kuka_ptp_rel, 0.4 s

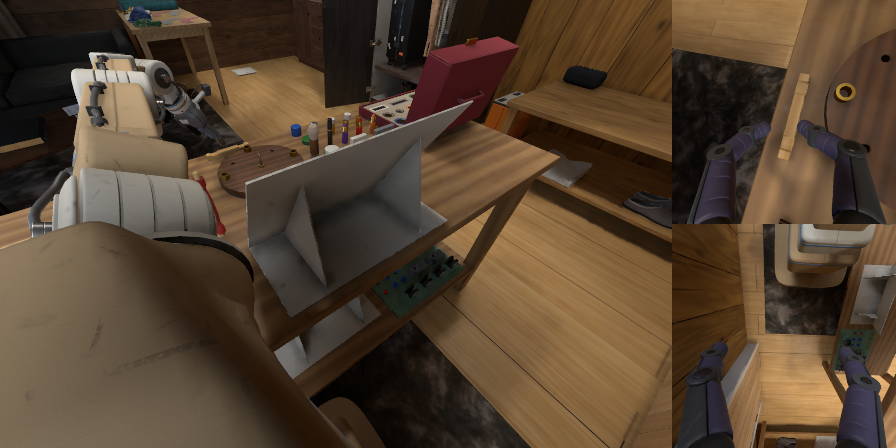R joints 143 19 -108 99 -83 45 76, 367 -177 211, 0 0 -100, 0 100 0, 126, tips 0 -74 146, 0 74 147. L joints 154 82 109 18 51 43 -112, 215 887 60, 42 30 -85, 32 -93 -17, 30, tips 0 24 146, 0 -23 147. Torso joints 347. Base. Head 55 45. Camera 85 70 444, 40 58 -71, 82 -57 0

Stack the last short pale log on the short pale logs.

L: PTP_REL {A1 -6.78, A2 -1.47, A3 -2.06, A4 2.79, A5 3.56, A6 -8.37, A7 5.53}
L: GRIP(30.1)
